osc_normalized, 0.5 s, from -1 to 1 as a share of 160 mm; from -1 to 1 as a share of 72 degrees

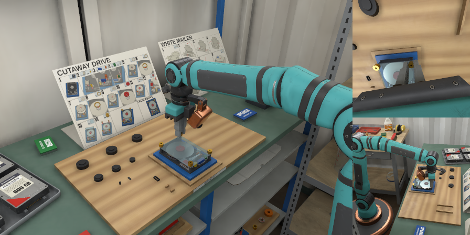R 658 -165 78, 0 -1 -100, -5 -100 1, 14. Base. Camera 170 556 647, 50 -71 -51, -81 -58 1

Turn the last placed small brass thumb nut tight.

[0.001, -0.001, -0.002, 0.000, 0.001, 0.029, 0.47, 0.000, 0.000, 0.000]
